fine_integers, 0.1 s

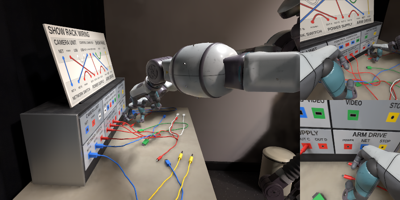R 904 -183 821, 15 44 -89, 95 -31 1, 26, tips 24 25 134, 25 89 135, 9 54 92. L 783 117 1007, -16 -44 -88, -94 35 -1, 21, tips 24 -30 133, 25 -87 135, 9 -55 93. Base. Camera 698 960 1275, 8 -96 -26, -100 -8 -1
90370,-18253,82142,-22683,-16564,-5648,2615,2398,2527,13367,2478,8915,13536,853,5449,9249,78276,11712,100735,15505,-22291,3941,2117,2397,-2951,13327,2519,-8749,13544,875,-5467,9306,0,0,0

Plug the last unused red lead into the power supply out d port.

90308,-18041,81341,-22716,-16542,-5654,1564,2398,3427,13367,2578,8415,13536,851,5385,9302,78280,11721,100729,15504,-22290,3942,2136,2404,-2932,13327,2522,-8704,13539,875,-5392,9293,1,1,0
